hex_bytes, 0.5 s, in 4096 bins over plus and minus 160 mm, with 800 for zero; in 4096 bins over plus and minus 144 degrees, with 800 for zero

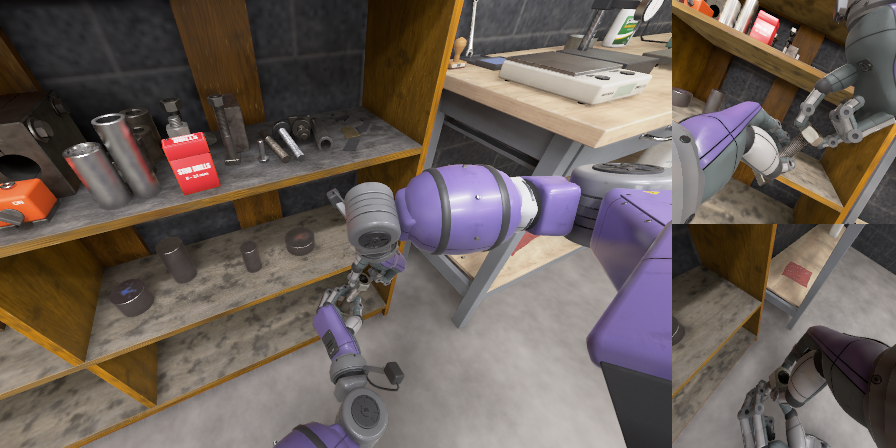R 54 448 331, -36 93 -3, 81 33 48, 17, tips 15 23 124, 15 66 125, 6 44 66, -10 41 58. L 30 499 326, 37 33 87, 81 35 -48, 12, tips 15 -32 124, 23 -59 125, 7 -59 125, -10 -43 56. Head -36 42. Camera 1084, 0 67 74, 100 0 0

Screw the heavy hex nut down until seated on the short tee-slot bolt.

7E17FE8048037FBB51FB780380E80680080080080180D7ED80080A7EC800800800800800800FFF800800800800800800800800800800800800800800
